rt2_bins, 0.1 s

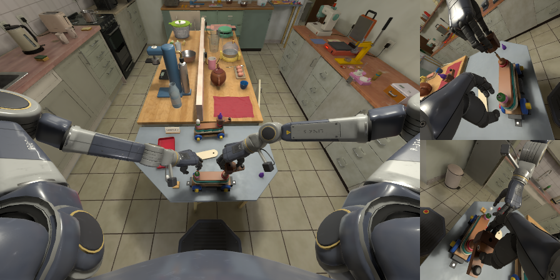R 368 -87 229, 0 0 -100, -4 100 0, 45, tips 15 16 124, 24 76 125, 7 76 125, -10 41 57, -22 41 51. L 371 82 178, 0 0 -100, -45 89 0, 36, tips 15 -21 124, 24 -72 125, 6 -72 125, -10 -40 66, -22 -39 59. Base. Head 0 54. Camera 107 0 788, 58 0 -82, 0 -100 0

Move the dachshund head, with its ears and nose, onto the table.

0 125 112 124 128 129 127 175 128 128 128 128 128 128 128 128 128 128 129 127 128 129 127 127 125 120 128 128 124 159 128 128 128 128 128 128 128 128 128 128 128 128 128 128 128 128 128 128 128 128
